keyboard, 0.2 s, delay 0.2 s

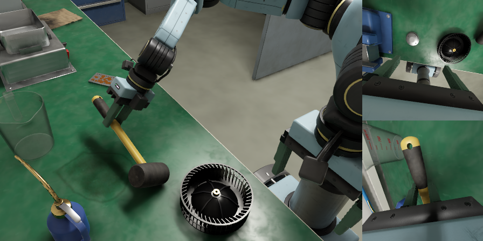R -163 520 558, -55 79 -28, 57 60 57, 25. L 207 374 251, 0 100 0, -54 0 84, 110. Camera 605, 2 67 74, 100 -3 0

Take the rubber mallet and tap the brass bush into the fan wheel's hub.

R> r6 s2 k4 q3 j7 x25
